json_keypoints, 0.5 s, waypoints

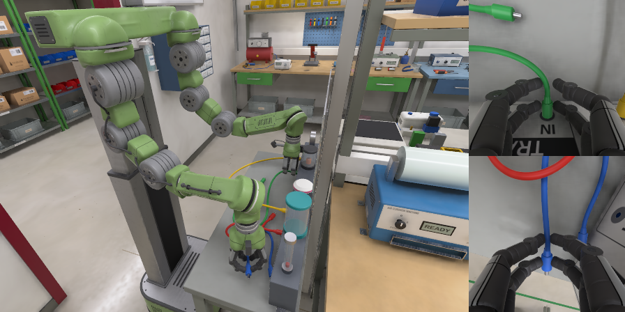R 489 -302 58, 0 0 -100, 92 39 0, 3, tips 19 -8 147, 18 12 147, -18 12 145, -18 -13 145. L 522 205 47, 0 0 -100, 2 100 0, 13, tips 18 15 145, 18 -14 146, -18 -15 145, -18 17 146. Base. Camera 636 -713 681, -33 79 -52, 93 35 -5
{"right": {"points": [489.3, -301.8, 178.4, 478.5, -306.3, 58.4, 500.1, -297.2, 58.4], "thumb": [18.6, -7.9, 147.1], "index": [18.4, 11.5, 147.2], "middle": [-18.4, 12.0, 145.0], "ring": [-18.4, -12.8, 144.9]}, "left": {"points": [521.9, 204.6, 167.1, 522.3, 221.4, 47.2, 521.7, 188.8, 47.0], "thumb": [18.3, 15.1, 145.1], "index": [18.4, -13.6, 145.5], "middle": [-18.4, -15.1, 145.3], "ring": [-18.4, 16.7, 145.7]}, "base": [0.0, 0.0, 0.000]}

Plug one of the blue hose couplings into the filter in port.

{"right": {"points": [457.9, -245.4, 289.5, 450.1, -252.1, 169.5, 465.6, -239.5, 169.4], "thumb": [18.5, 32.2, 115.8], "index": [18.4, -41.6, 99.5], "middle": [-18.4, -36.2, 105.4], "ring": [-18.4, 35.1, 105.4]}, "left": {"points": [505.6, 229.8, 236.2, 506.4, 255.6, 116.3, 505.3, 204.9, 116.1], "thumb": [18.2, 22.5, 146.3], "index": [18.4, -23.8, 146.3], "middle": [-18.4, -23.8, 146.4], "ring": [-18.4, 23.6, 146.5]}, "base": [0.5, 0.1, -0.001]}
